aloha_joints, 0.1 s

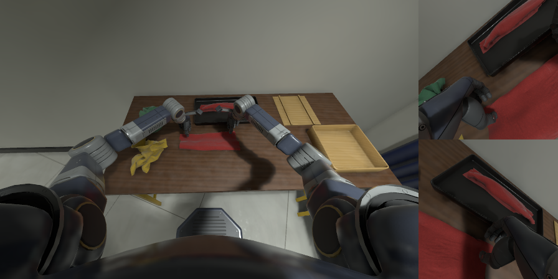R joints 23 52 -68 63 38 -71 35, 585 -118 34, -29 5 -96, 96 1 -29, 32, tips 15 24 124, 21 70 126, 4 70 125, -13 71 122, -28 73 109. L joints 29 59 -85 69 47 -66 45, 565 121 33, -29 -5 -96, -96 0 29, 32, tips 15 -23 124, 21 -70 125, 4 -70 125, -12 -71 121, -28 -72 110. Torso joints 646. Base. Head 0 57. Camera 105 0 674, 54 0 -84, 0 -100 0
[0.508, 1.026, -1.481, 1.198, 0.819, -1.158, 0.782, 0.33, 0.015, -0.023, 0.124, 0.021, -0.070, 0.125, 0.004, -0.070, 0.125, -0.012, -0.071, 0.121, -0.028, -0.072, 0.110, 0.401, 0.910, -1.184, 1.096, 0.658, -1.231, 0.613, 0.33, 0.015, 0.024, 0.124, 0.021, 0.070, 0.126, 0.004, 0.070, 0.125, -0.013, 0.071, 0.122, -0.028, 0.073, 0.109, 0.646, 0.000, 0.000, 0.000, 0.002, 0.999]

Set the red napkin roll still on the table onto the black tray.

[0.526, 1.038, -1.475, 1.240, 0.802, -1.171, 0.797, 0.38, 0.015, -0.022, 0.124, 0.021, -0.072, 0.125, 0.004, -0.073, 0.125, -0.012, -0.073, 0.121, -0.028, -0.075, 0.110, 0.418, 0.915, -1.181, 1.142, 0.642, -1.247, 0.626, 0.38, 0.015, 0.021, 0.124, 0.021, 0.073, 0.126, 0.004, 0.072, 0.125, -0.013, 0.073, 0.122, -0.028, 0.075, 0.109, 0.646, 0.000, 0.000, 0.000, 0.002, 0.998]
